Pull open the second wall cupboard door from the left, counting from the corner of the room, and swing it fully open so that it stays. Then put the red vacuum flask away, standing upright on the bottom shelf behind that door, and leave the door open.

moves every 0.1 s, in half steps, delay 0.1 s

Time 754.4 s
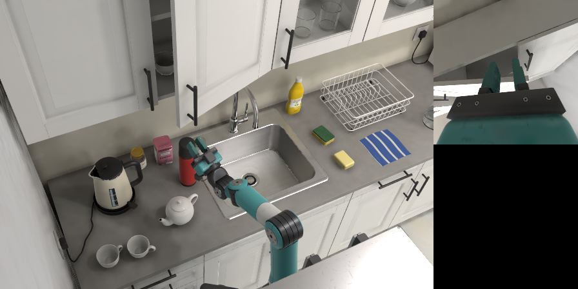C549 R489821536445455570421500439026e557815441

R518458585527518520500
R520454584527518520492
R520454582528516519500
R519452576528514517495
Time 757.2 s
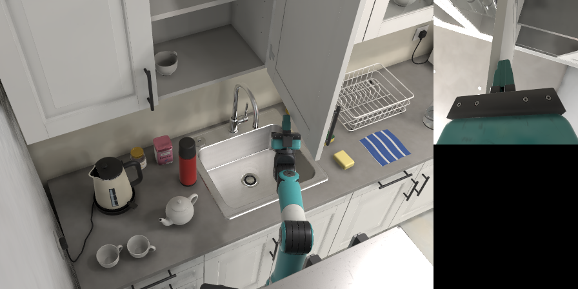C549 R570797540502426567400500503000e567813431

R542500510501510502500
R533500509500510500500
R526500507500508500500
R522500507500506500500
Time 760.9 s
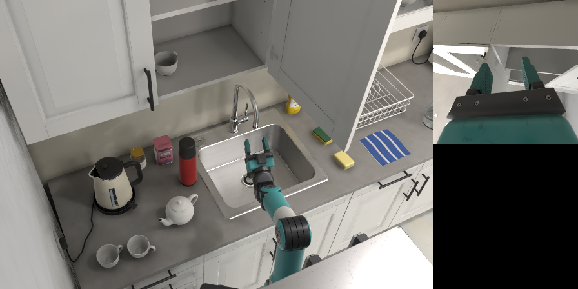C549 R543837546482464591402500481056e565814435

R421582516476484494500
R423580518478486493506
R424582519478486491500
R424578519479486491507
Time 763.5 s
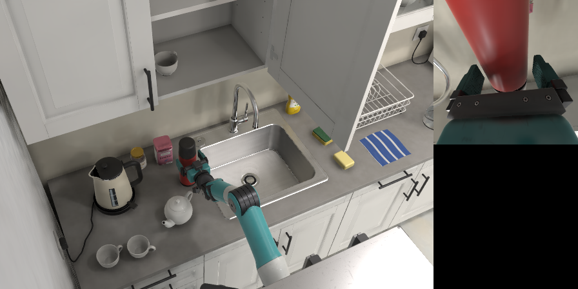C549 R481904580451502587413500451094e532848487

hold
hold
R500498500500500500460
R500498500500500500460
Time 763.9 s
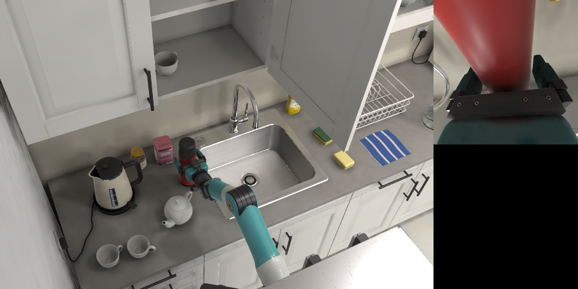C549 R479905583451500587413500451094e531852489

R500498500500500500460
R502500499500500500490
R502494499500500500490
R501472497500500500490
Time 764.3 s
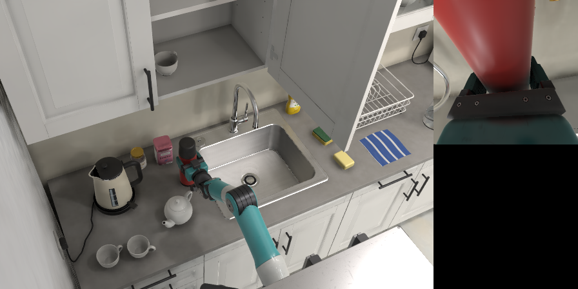C549 R479905583451500587413500451073e531852489

R502440495
R507410491500502500500
R517394489
R531394491502504499500
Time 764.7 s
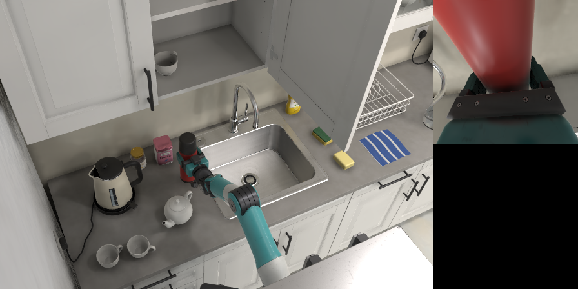C549 R480894582452500588412500452073e534845485

R547400493502506499500
R561406492501508502500
R576414493501510502500
R585430494500512500500
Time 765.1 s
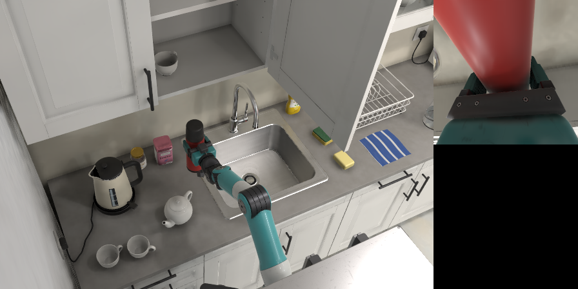C549 R491871580456500590410499456073e544830473

R594436495502516499500
R597440496502516499500
R597444498500516500500
R601442497500516500500
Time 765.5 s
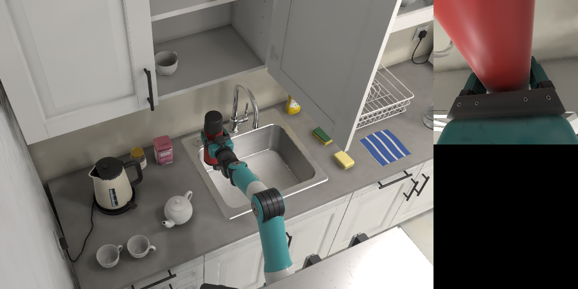C549 R511858578466500594406500466073e553823464

R597444496500516500500
R584452497501516502500
R563462496501512502500
R533478498
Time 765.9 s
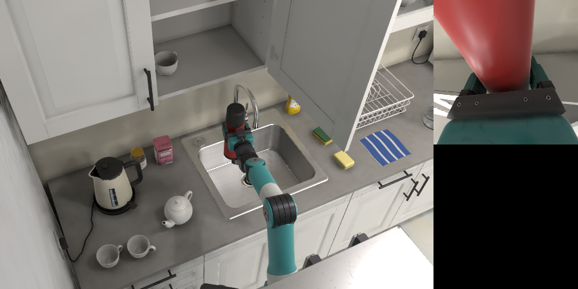C549 R530847577477500597403500477073e559819457

hold
hold
hold
hold
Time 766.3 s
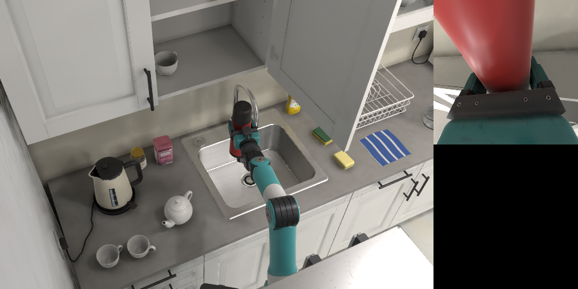C549 R533845577478500598402500478073e560819456

R500494500
R500486500e500486500
R500476500e498474501
R499466498e498466501
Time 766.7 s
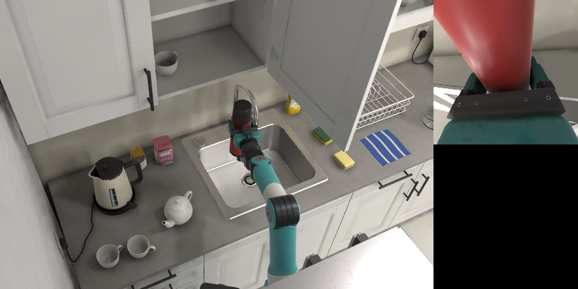C549 R533842577478500598402500478073e560816456

R500460500e499462498
R499450498e499458498
R500448500e500456496
R499448498e499456498
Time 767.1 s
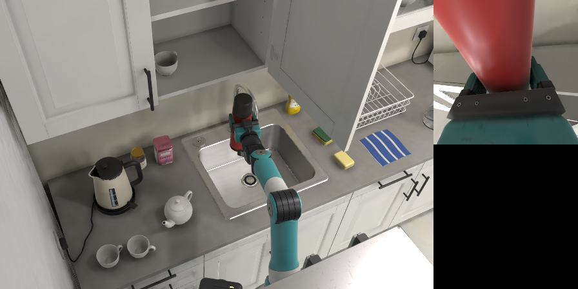C549 R533834577478500598402500478073e560810456

R500454500e499456498
R500458500e500458500
R500458500e500458500
R499454498e499456498
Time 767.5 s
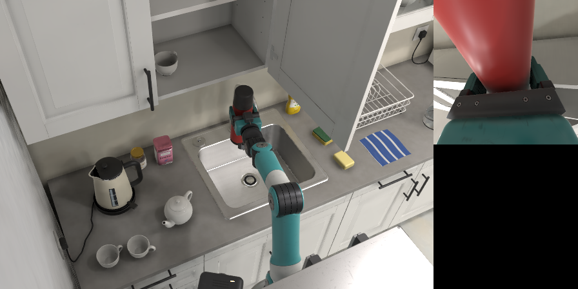C549 R533823577478500598402500478073e560798456

R499452498e499456498
R500456500e500458500
R500460500e500458500
R500458500e500458500
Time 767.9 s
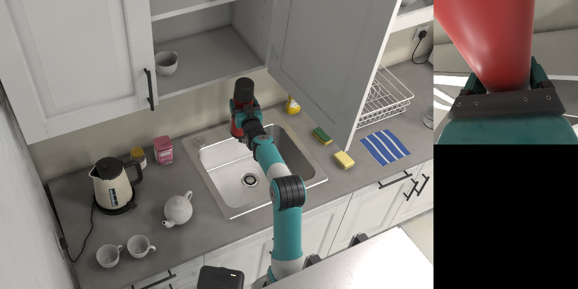C549 R533814577478500598402500478073e560789456

R500458500e500458500
R500456500e499458498
R502460499e499460498
R501456497e499460498
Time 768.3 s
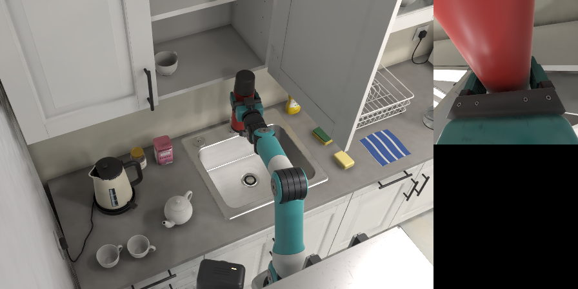C549 R533805577478500598402500478073e560780456

R499456498e499460498
R499458498e498458501
R500458500e498456501
R500456500e498456501
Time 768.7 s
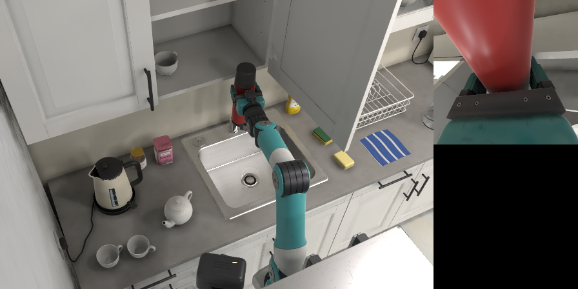C549 R533798577478500598402500478073e560774456

R500454500e500456500
R500456500e500458500
R500456500e500458500
R499460498e500460500
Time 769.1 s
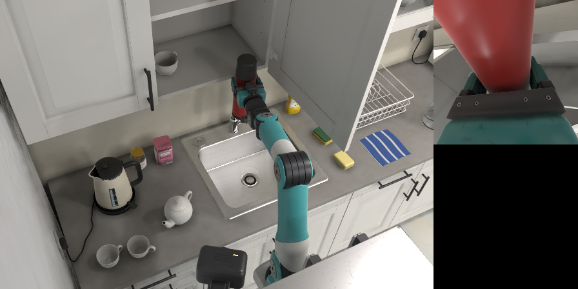C549 R533787577478500598402500478073e560762456

R500466500e498460501
R500474500e499466503
R500484500e499478503
hold
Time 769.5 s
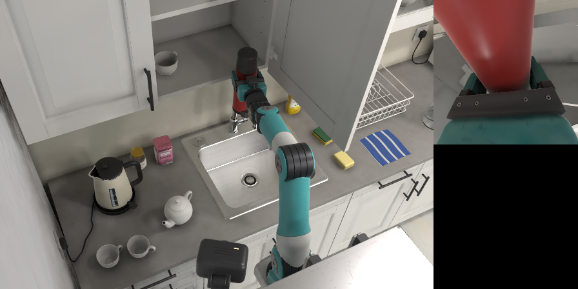C549 R533782577478500598402500478073e560755456

hold
hold
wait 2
R481472490500498500500
R463446482500494500500
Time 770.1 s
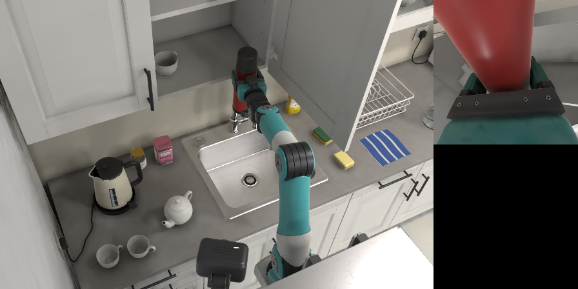C549 R533782577478500598402500478073e560755456

R449424472502490499500
R445416471502488499500
R440412471500488500500
R438410472500486500500
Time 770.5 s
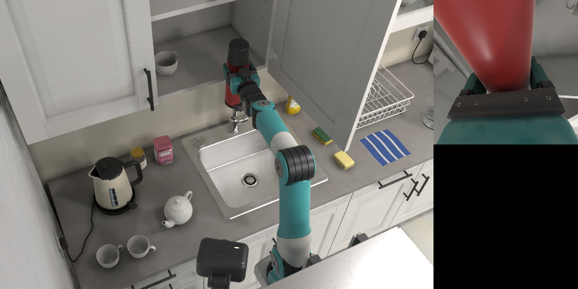C549 R522766572471500596404500471073e559753449

R439418484500488500500
R441428501503490501500
R447458535503494501500
R457480563
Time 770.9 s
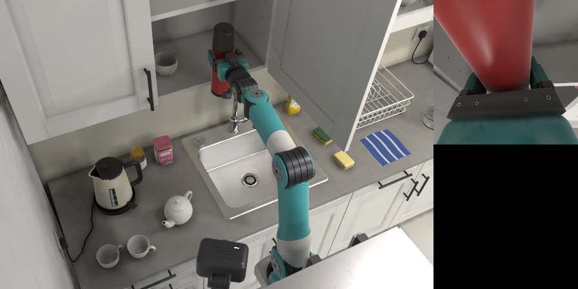C549 R509750570463500593407500463073e555755453

R465496579500498500500
R468496576
R472500568
R475506560
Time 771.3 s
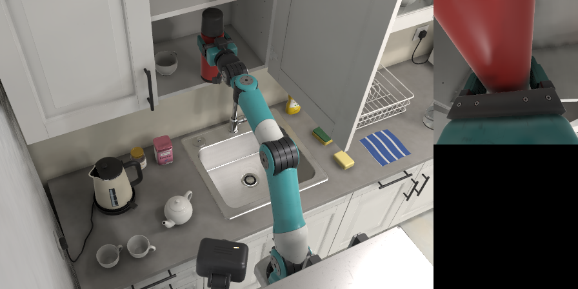C549 R501749587462500593407500462073e548764471

R480510550
R486512537
R492504518
R498500505
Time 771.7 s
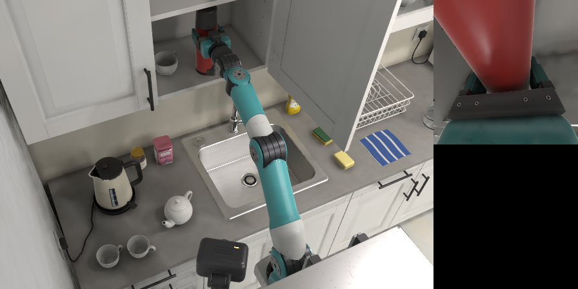C549 R497751596462500593407500462073e544772480

hold
hold
hold
R500502500
R500508500
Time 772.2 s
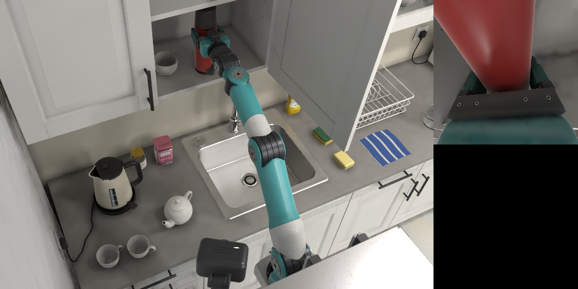C549 R497751597462500593407500462073e544772480

R500510500
R501508497
R501508497
R500514500
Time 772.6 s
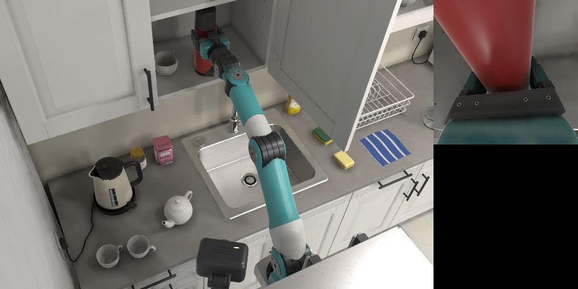C549 R497753597462499593407500462073e545772480

R499498503
hold
hold
hold
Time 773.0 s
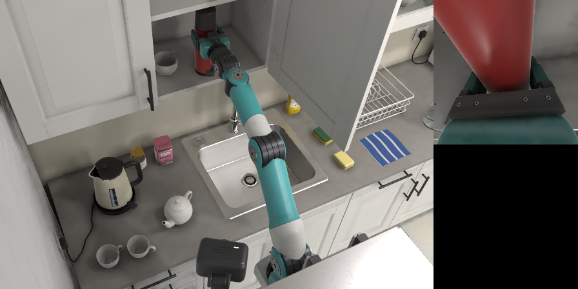C549 R497753597462500593407500462073e545772480

hold
hold
R500500500500500500521
hold
hold
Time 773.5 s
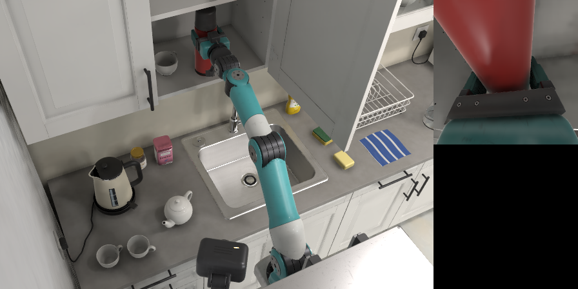C549 R497753597462500593407500462088e545772480

R500502500
R505500485
R517500460
R528498432
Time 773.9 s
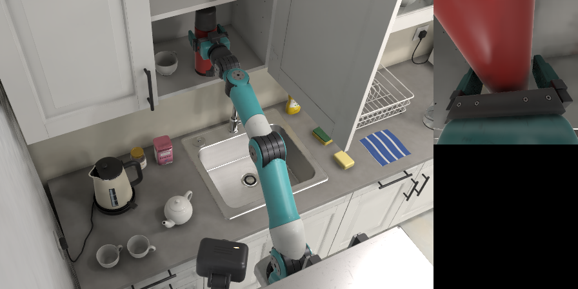C549 R498753595462500593407500462094e546767475

R537500416
R542500406
R541500404
R537502414
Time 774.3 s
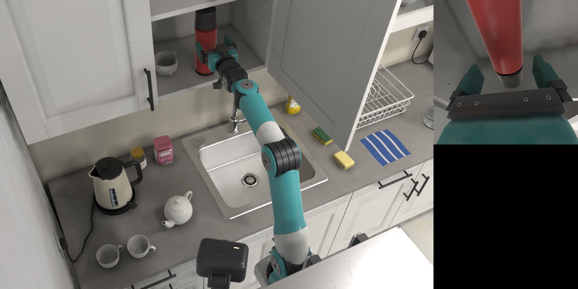C549 R506753576462499593407500462094e555755454

R532500424
R522502449
R509502478
hold
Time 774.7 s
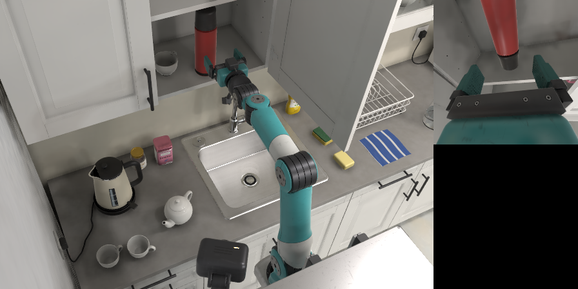C549 R511753562462500593407500462094e560751443

hold
hold
hold
hold
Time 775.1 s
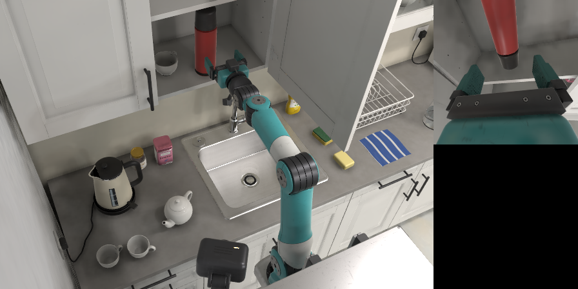C549 R511753562462500593407500462094e559751443

hold
hold
hold
hold
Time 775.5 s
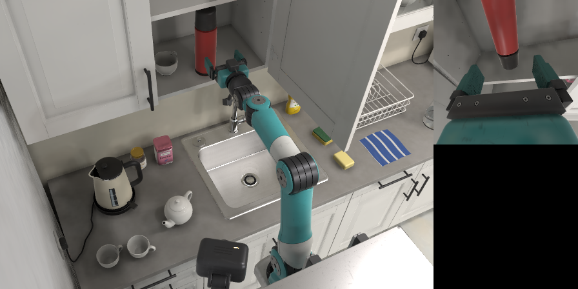C549 R511753562462500593407500462094e559751443

hold
hold
hold
hold
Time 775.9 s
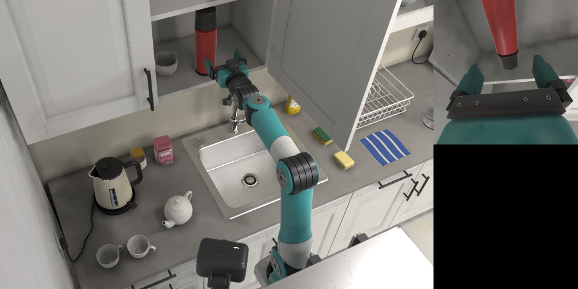C549 R511753562462500593407500462094e559751443

done
